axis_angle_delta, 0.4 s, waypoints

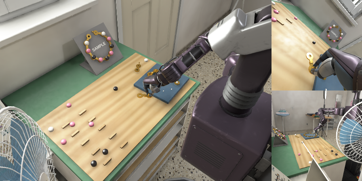R 415 -195 75, 0 0 -100, 100 -9 0, 0, tips 13 29 104, 14 46 106, 5 38 52, -9 36 47, -18 35 43. Base. Camera 18 370 793, 45 -54 -71, -77 -64 0

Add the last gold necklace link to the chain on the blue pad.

position: -1.5 -8.3 -0.4; rotation: -0.02 0.02 -1.00 15.5; gripper: 0.0; thumb: 0.1 1.0 -0.3; index: 0.2 -1.1 -0.4; middle: 0.0 0.0 0.0; ring: 0.0 0.0 0.0; little: 0.0 0.0 0.0
base: 0.0 0.0 0.0
